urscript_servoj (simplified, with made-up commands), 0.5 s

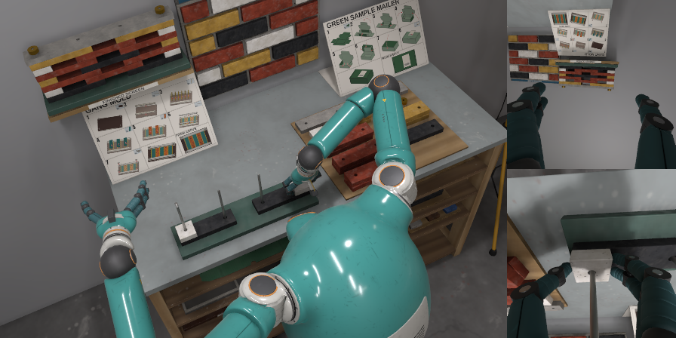R joints 95 70 -90 141 66 -80 23, 365 -202 70, 33 -11 -94, 31 95 0, 55, tips 0 -36 145, 12 36 146, -12 36 147. L joints 93 130 -62 125 -51 26 83, 434 348 460, 88 -41 -24, 42 91 0, 126, tips 0 75 145, 12 -74 147, -12 -74 147. Torso joints 476. Base. Camera -426 519 1421, 54 -37 -76, -65 -75 -10
right: servoj([1.6627, 1.2297, -1.5717, 2.4623, 1.1555, -1.4000, 0.4055])
right: rq_move(144)
right: set_thumb([0.000, -0.036, 0.145])
right: set_index([0.012, 0.036, 0.146])
right: set_middle([-0.012, 0.036, 0.147])
left: servoj([1.6311, 2.2767, -1.0740, 2.1817, -0.8869, 0.4473, 1.4461])
left: rq_move(0)
left: set_thumb([0.000, 0.075, 0.145])
left: set_index([0.012, -0.074, 0.147])
left: set_middle([-0.012, -0.074, 0.147])
set_torso([0.476])
set_base([0.000, 0.000, 0.0000])

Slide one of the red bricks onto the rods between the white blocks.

right: servoj([1.9365, 1.3555, -1.4068, 2.4283, 1.5832, -1.4970, 0.2397])
right: rq_move(105)
right: set_thumb([0.000, -0.046, 0.145])
right: set_index([0.012, 0.044, 0.146])
right: set_middle([-0.012, 0.045, 0.147])
left: servoj([1.6308, 2.2767, -1.0726, 2.1816, -0.8875, 0.4475, 1.4471])
